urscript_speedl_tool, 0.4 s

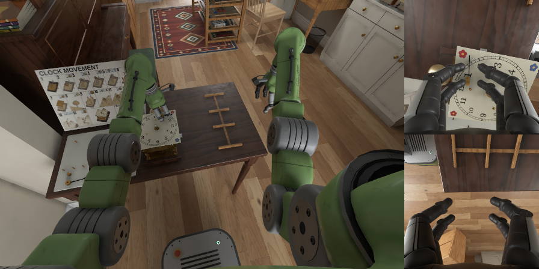R 270 538 536, 0 100 0, -22 0 98, 70, tips 19 -43 147, 18 43 147, -18 43 147, -18 -43 147. L -172 601 527, 16 99 7, 37 0 -93, 23, tips 19 20 146, 18 -20 146, -18 -20 147, -18 20 147. Base. Camera 752, 0 82 57, 100 0 0

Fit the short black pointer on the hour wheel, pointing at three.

speedl(in_tool([0.000, 0.000, 0.000, 0.00, 0.00, 0.00]), a=5) # right
rq_move(115) # right
set_thumb([0.000, 0.000, 0.000]) # right
set_index([0.000, 0.000, 0.000]) # right
set_middle([0.000, 0.000, 0.000]) # right
set_ring([0.000, 0.000, 0.000]) # right
speedl(in_tool([0.002, 0.021, -0.005, 0.00, 0.00, 0.00]), a=5) # left
rq_move(208) # left
set_thumb([0.000, 0.000, 0.000]) # left
set_index([0.000, 0.000, 0.000]) # left
set_middle([0.000, 0.000, 0.000]) # left
set_ring([0.000, 0.000, 0.000]) # left
set_base([0.000, 0.000, 0.000])
